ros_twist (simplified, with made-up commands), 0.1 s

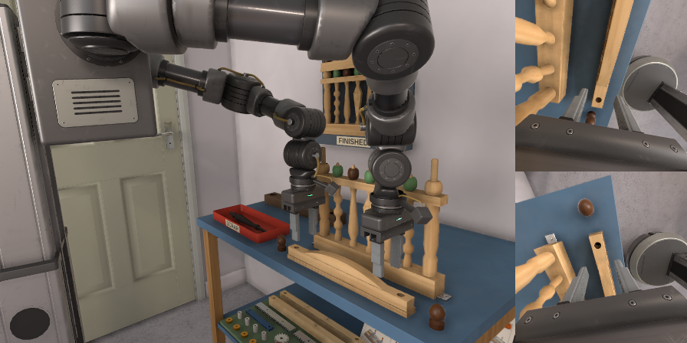R 544 -286 85, 1 0 -100, -98 -20 -1, 48. L 493 -44 84, 0 0 -100, -98 -20 0, 48. Base. Camera 49 -801 433, 38 90 -20, 91 -40 -5

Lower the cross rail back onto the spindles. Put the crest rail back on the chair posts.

right_twist: {linear: {x: 0.001, y: -0.005, z: -0.092}, angular: {x: -0.01, y: 0.06, z: 0.00}}
right_gripper: {position: 0.048}
left_twist: {linear: {x: -0.006, y: -0.004, z: -0.096}, angular: {x: 0.00, y: 0.00, z: 0.00}}
left_gripper: {position: 0.048}
cmd_vel: {linear: {x: 0.000, y: 0.000}, angular: {z: 0.00}}
